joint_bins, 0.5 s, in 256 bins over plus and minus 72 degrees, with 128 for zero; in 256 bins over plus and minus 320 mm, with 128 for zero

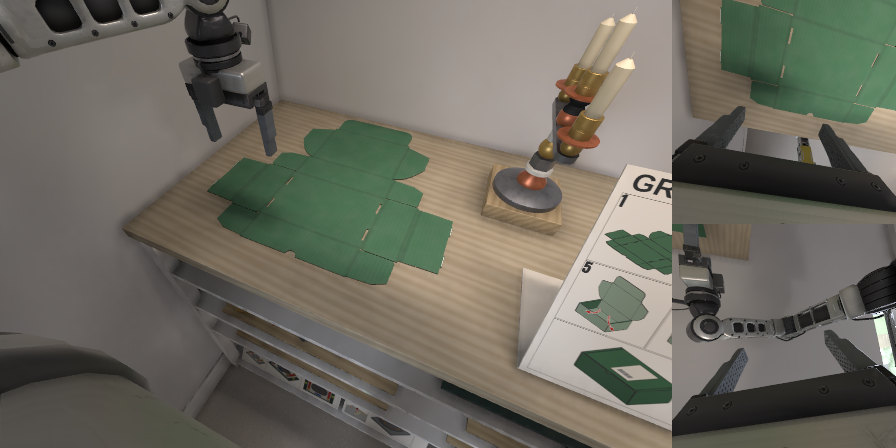R joints 122 6 -92 76 -14 56 -58, 331 195 467, -36 79 -50, -89 -45 -7, 107. L joints 101 65 -97 93 97 -92 28, 455 356 190, 0 -3 -100, -1 -100 3, 103. Torso joints 464. Base. Head 24 48. Camera 112 32 475, 61 27 -74, 41 -91 0

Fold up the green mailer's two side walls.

115 130 127 130 158 73 181 241 119 125 127 95 127 135 98 229 128 128 128 128 128 128
